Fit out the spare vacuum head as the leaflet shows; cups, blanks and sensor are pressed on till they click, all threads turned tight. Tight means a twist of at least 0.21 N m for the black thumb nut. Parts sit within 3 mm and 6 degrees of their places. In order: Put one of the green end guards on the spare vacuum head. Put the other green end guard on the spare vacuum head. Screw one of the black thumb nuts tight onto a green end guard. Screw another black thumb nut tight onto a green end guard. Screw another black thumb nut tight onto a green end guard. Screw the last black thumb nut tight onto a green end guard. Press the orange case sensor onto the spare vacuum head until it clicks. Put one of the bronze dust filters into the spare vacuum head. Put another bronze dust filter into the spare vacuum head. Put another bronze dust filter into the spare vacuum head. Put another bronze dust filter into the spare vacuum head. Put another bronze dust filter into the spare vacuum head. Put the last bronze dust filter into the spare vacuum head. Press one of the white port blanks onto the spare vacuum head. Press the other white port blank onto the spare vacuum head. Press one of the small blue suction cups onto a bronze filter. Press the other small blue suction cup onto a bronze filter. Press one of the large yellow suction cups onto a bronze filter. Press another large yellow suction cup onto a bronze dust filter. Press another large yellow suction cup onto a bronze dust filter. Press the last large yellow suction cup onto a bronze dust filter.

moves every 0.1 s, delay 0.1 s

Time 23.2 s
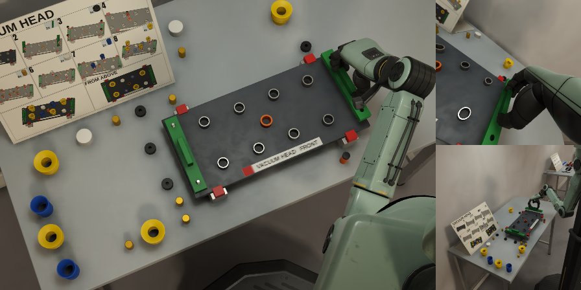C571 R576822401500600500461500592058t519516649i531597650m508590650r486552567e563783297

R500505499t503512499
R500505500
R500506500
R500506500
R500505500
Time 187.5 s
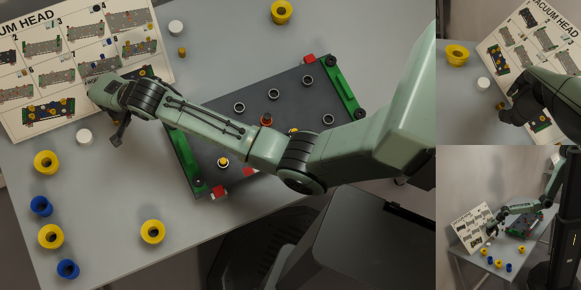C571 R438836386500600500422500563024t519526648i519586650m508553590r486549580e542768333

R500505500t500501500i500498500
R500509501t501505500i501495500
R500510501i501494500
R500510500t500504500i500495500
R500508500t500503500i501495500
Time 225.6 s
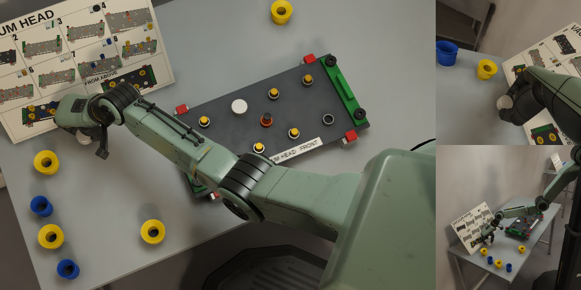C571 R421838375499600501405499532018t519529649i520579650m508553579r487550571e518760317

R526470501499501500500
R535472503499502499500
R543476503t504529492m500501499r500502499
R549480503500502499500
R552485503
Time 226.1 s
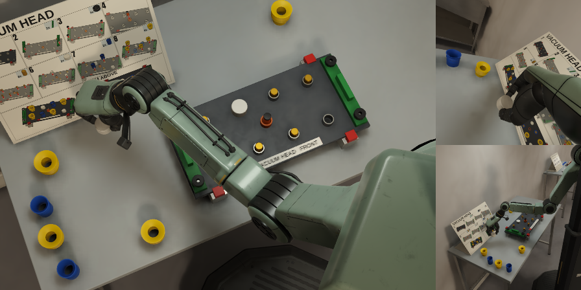C571 R439822376499600500406499535019t519529649i520579650m508554576r487552568e534768309

R553489504499501499500
R553491504499502499500
R554494504
R554496504499501499500
R554497504499502499500
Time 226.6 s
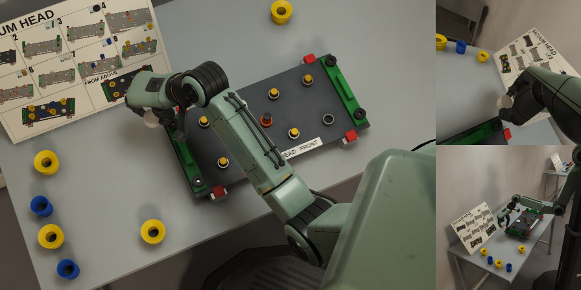C571 R469817378499600500408499538019t520529649i520579650m508554576r487552568e549773300

R555498504500502499500
R555499504500502499500
R554500504
R554501504499501499500
R555501504499502499500
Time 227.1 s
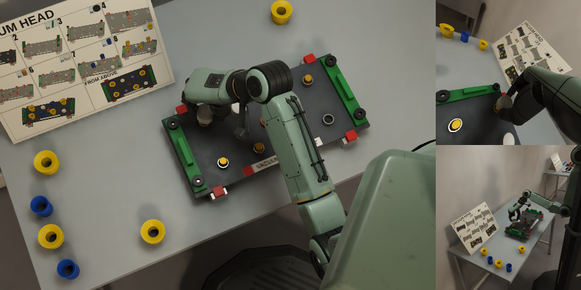C571 R499815379499600500409499541019t520529649i520579650m508554576r487552568e557774290

R555501504500502499500
R554501504
R554501504500502498500
R555502504
R555502504499502499500
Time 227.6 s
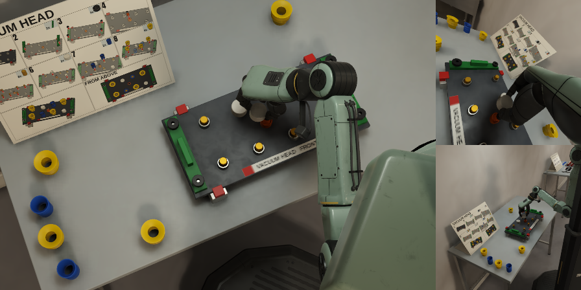C571 R528815381499600501410499544019t520529649i520579650m508554576r487552568e559774287

R555503504
R554505504499501499500
R551509504500502499500
R545515503500502498500
R534519502
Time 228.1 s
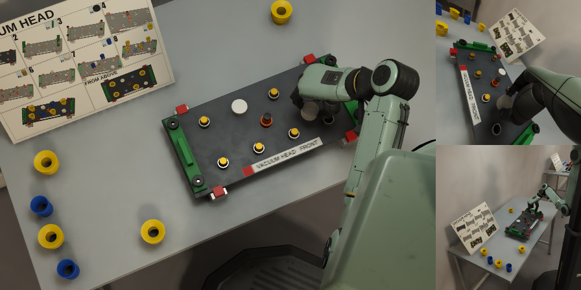C571 R557819382498600501412498547019t520529649i520579650m508554576r487552568e561774291

R519519502
R508515502
R503508501500501499500
hold
R500500499
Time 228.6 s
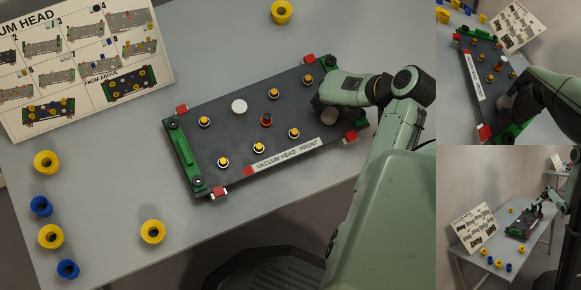C571 R565826383500600500412500548019t520529649i520579650m508554576r487552568e562774293

hold
R500501500
R500503500
R500505500
R500506500
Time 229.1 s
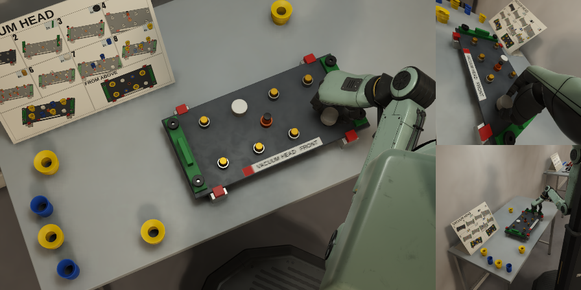C571 R565827382500600500412500548019t520529649i520579650m508554576r487552568e562774292

R500507500
R500508500
R500509500
R500510500
R500509500
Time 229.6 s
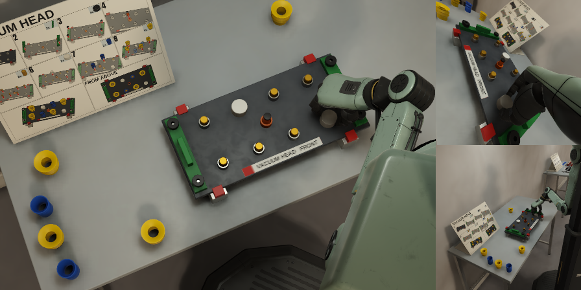C571 R565831382500600500412500548019t520529649i520579650m508554576r487552568e562774292

R500508500
R500509500
R500509500
R500507500499500500500
R500503500
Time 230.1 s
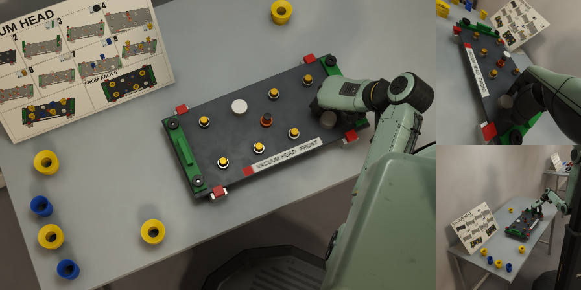C571 R565832382500600501412500548019t520529649i520579650m508554576r487552568e562774293

R500500500
R500499500
R500498500
Rt502523494i504478493m500500499r500500499
R500498500t501517496i503483495
Rt501520495i503480494
Rt501523494i503478493
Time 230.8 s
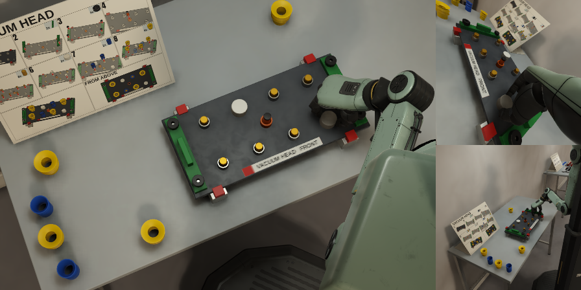C571 R565832382500600500412500548019t520528649i520579650m508554575r487552567e562774293

Rt501514497i502486496
R500499500t501502500i501498500
Rt500499500i500501500
hold
Rt500500499i500500499
Rt500499500i500501500
Rt500496500i500504500
R500499500t500493500i499510500m500499506r500498505
R499494499t500492500i499511500m500497509r500496508
R496483498500499500500t500491500i499511500m500499510r500497509
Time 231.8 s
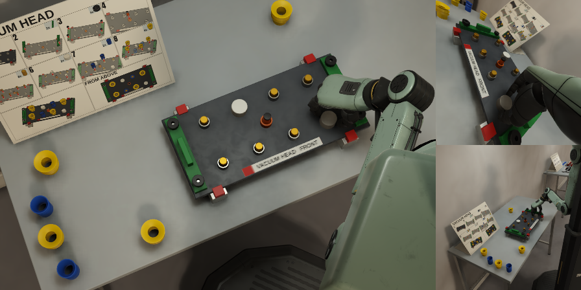C571 R565831382500600500412500548030t520521649i520588650m508553579r487551570e562774293

R488475496500497500500t500492500i500509500m500500507r500499507
R475473492500496500500t500496500m500500505r500500505
R463475488500495500500m500500503
R455481484499495500500
R450487482499495501500m500500501
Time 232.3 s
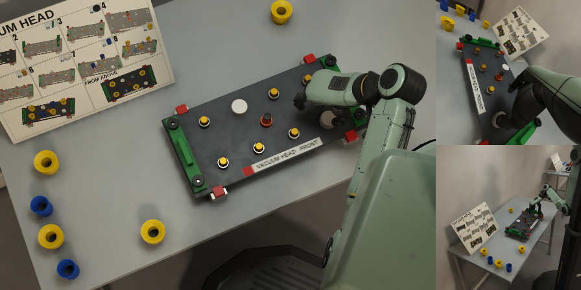C571 R552818378501600500409501542043t519513649i520599650m508552589r487548579e559774287

R449492481500495501500
R450495480500495501500
R450498479500495502500
R449499479500495502500
R449500478500494501500
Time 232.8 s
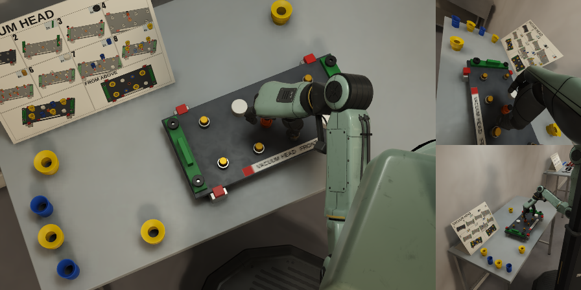C571 R524814368501600500406501533043t520513649i520599650m508552589r487548579e559774278

R450501477500494501500
R451501476500495502500
R451500475500495502500
R452500474500495502500
R452501474500495502500
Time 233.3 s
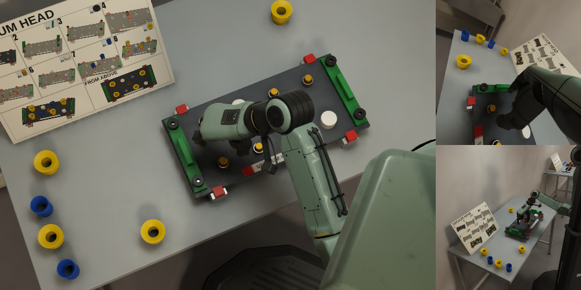C571 R497814355501600500403501524043t520513649i520599650m508552589r487548579e562774277

R452501473499495501500
R452500472499495501500
R453500471500495502500
R454500470500494502500
R455500469499494502500
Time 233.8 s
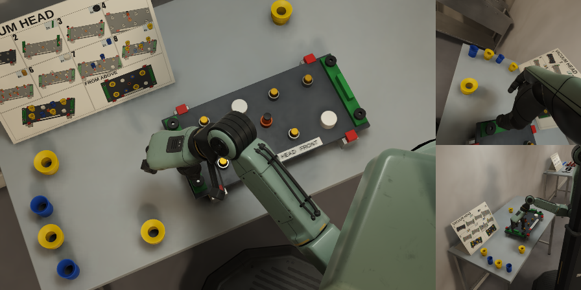C571 R470814340501600500401501514043t520513649i520599650m508552589r487548579e560774283

R455501468499495501500
R455501467500495501500
R456501466500495501500
R457501465499495501500
R458503465499495501500
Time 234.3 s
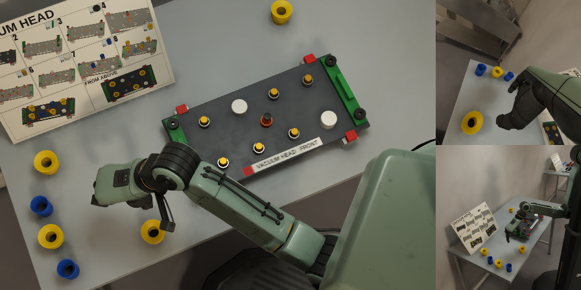C571 R446815322501600501400501504043t519513649i520599650m508552589r487548579e550774288

R459505464499495502500
R460508463500495501500
R462513463500494501500
R466519466499495501500
R473525472499496501500
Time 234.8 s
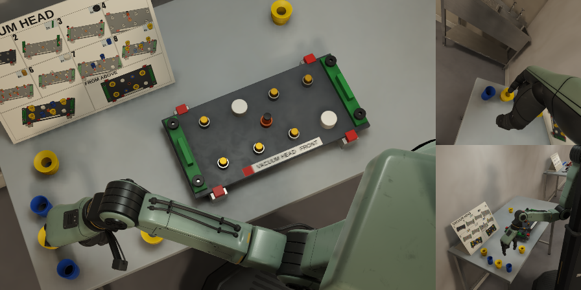C571 R424820303501600500400501494043t520513649i520599650m508552589r487548579e535772289

R481527481500496501500
R490524490500497501500
R497516496
R500508499
hold
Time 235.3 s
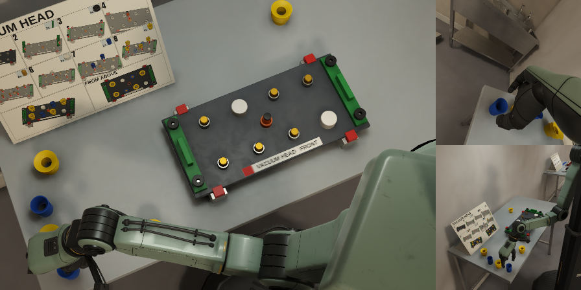C571 R417831295501600500401501489043t520513649i520599650m508552589r487548579e531770289

hold
R500507501t500501500i500499500
R500514501t500505500i500496500
R501518500i500495500
R500518500500500501500t500505500i500495500
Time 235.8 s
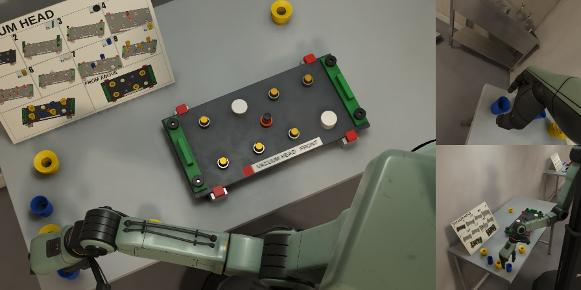C571 R417835295500600500401500489039t520516649i520597650m508552589r487548579e531770289

R500517500t500504500i500495500
R500515500t500504500i500495500
R501511500t500504500i500494500
R500507500t500504500i500494500
R500503500t500504500i500494500
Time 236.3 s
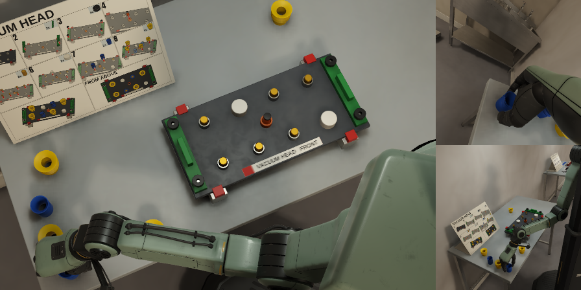C571 R417843295500600500401500489029t519522649i520588650m508552589r487548579e530770289

Rt500504500i500494500
Rt500504500i500494500
Rt500504500i501494500
Rt500505500i501494500
Rt500504499i501495499
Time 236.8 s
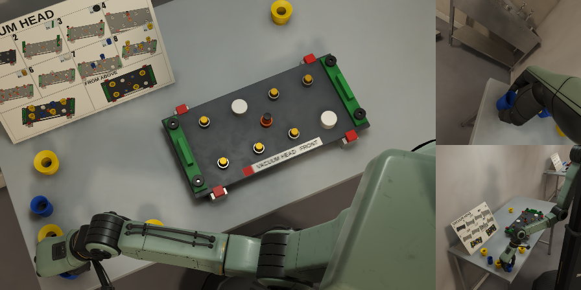C571 R417843295500600500401500489020t519527649i520581651m508552589r487548579e530770289

Rt501513497i502486496m500500497r500500498
Rt502523494i503477492m500500496r500500496
Rt503526493i504475492
Rt502527493i504475492m500500496r500500496
R501498500m500500496r500500497
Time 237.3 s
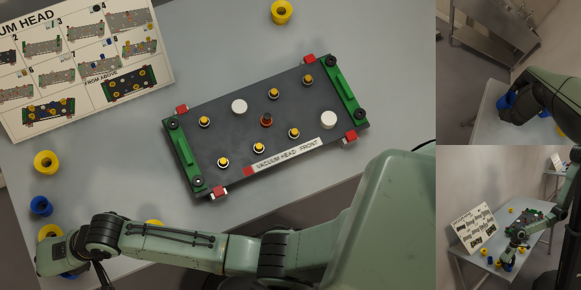C571 R417843295500600500401500489018t520529649i521578650m508552586r487548576e530770289

R502488501t503526493m500500496r500500497
R504476503m500500496r500501497
R512466508
R522462515m500500496r500501497
R532466521500501499500
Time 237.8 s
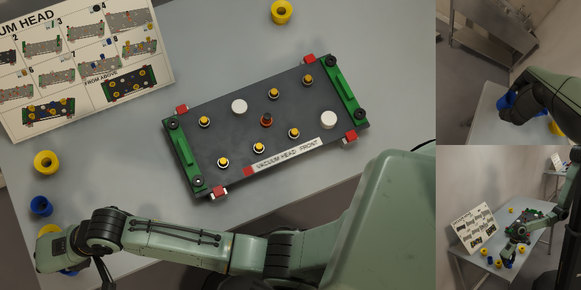C571 R421832298499600500401499489018t519529649i520578650m508552579r487549571e537772289

R538472525m500501497r500501497
R541479528499501499500
R543484530
R545488530500501499500
R546491530
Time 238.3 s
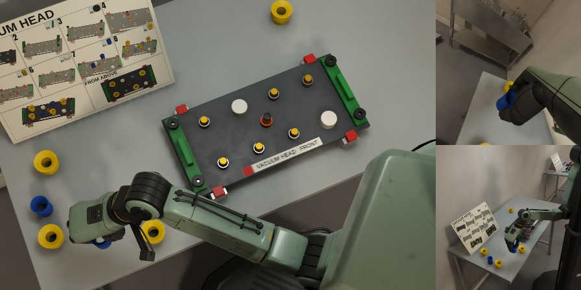C571 R443819312499600499400499491018t519529649i520578650m508553576r487551568e553774287

R546494531500501499500
R546495531500501499500
R546497531501501499500
R546498531501501499500
R546500531500501498500
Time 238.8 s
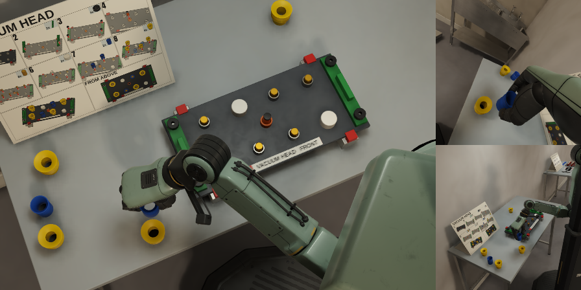C571 R468816328498600500400498493018t519529649i520578650m508553576r487551568e564774280

R546500531500501498500
R546500532
R546500532500501499500
R546501531500502499500
R546501531
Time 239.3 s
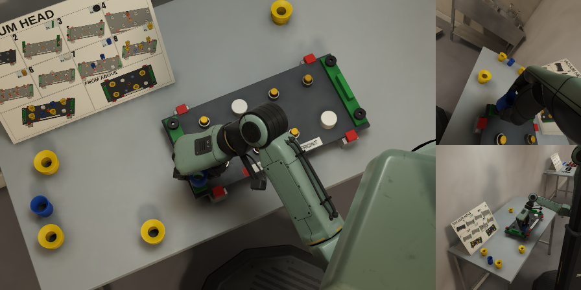C571 R494815345498600499400498495018t519529649i520578650m508553576r487551568e562774276

R546501532501501498500
R545503532
R542507529500501498500
R536510524
R524513516
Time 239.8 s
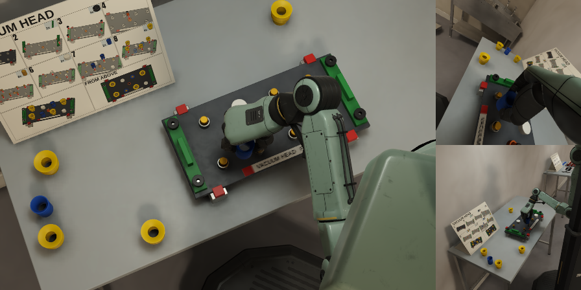C571 R518817361498600500400498497018t519529649i520578650m508553576r487551568e559774283

R512514509
R504509503
hold
R500500500
hold
